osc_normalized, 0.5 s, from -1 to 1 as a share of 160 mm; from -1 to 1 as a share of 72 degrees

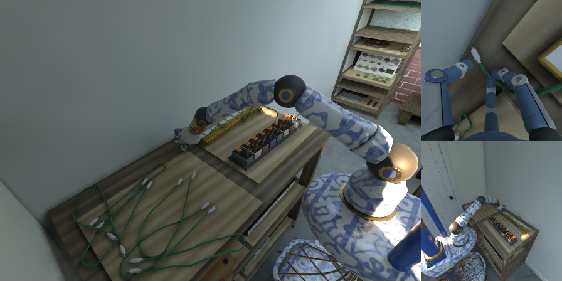R 769 179 856, 54 7 -84, -83 -12 -55, 25, tips 0 -47 147, 7 4 146, -6 2 147. Base. Camera 96 661 1537, 55 -55 -63, -72 -69 -3

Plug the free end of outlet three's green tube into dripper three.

[0.143, 0.024, 0.024, 0.001, -0.150, -0.234, 0.64, 0.000, 0.000, 0.000, 0.000, 0.000, 0.000, 0.000, 0.000, 0.000, 0.000, 0.000, 0.000]
